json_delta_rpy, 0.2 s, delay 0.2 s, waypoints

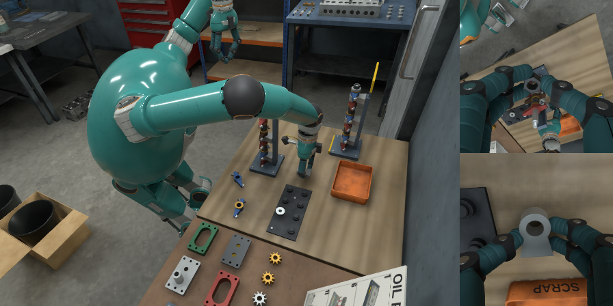R 547 -140 37, 1 0 -100, 35 94 0, 21, tips 0 -19 145, 12 19 146, -12 20 147. L 295 57 371, -2 0 -100, 76 65 -1, 7, tips 0 12 145, 12 -12 146, -12 -14 147. Base. Camera 431 -844 780, -14 72 -68, 99 9 -10

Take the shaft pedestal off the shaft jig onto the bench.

{"right": {"position": {"x": 0.3, "y": 0.1, "z": -17.5}, "rotation": {"roll": 0.1, "pitch": -0.2, "yaw": 0.0}, "grip": 0.06, "thumb": {"thumb_x": 0.0, "thumb_y": 24.4, "thumb_z": -11.7}, "index": {"index_x": 0.0, "index_y": -17.9, "index_z": -6.9}, "middle": {"middle_x": 0.0, "middle_y": -21.9, "middle_z": -9.0}}, "left": {"position": {"x": -0.5, "y": -0.3, "z": -0.4}, "rotation": {"roll": 0.0, "pitch": 0.0, "yaw": -0.2}, "grip": 0.00, "thumb": {"thumb_x": 0.0, "thumb_y": -6.6, "thumb_z": -2.8}, "index": {"index_x": 0.0, "index_y": 4.8, "index_z": -1.9}, "middle": {"middle_x": 0.0, "middle_y": 5.8, "middle_z": -1.9}}, "base": {"forward": -0.1, "left": 0.0, "turn_left": 0.0}}
